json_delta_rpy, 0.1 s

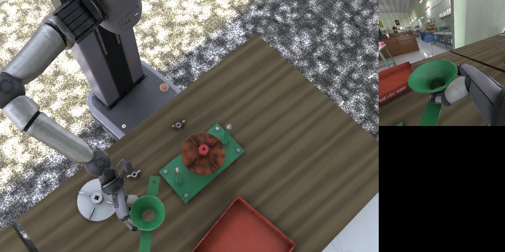R 579 -404 100, 72 42 -56, 51 -86 1, 38, tips 12 14 104, 20 65 105, 5 65 105, -8 36 47. Base. Camera 766 -439 1139, -25 28 -93, 75 67 0

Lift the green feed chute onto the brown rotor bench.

{"arm": {"position": {"x": 4.3, "y": -3.4, "z": -13.4}, "rotation": {"roll": 0.0, "pitch": -0.1, "yaw": 1.0}, "grip": 0.30}}
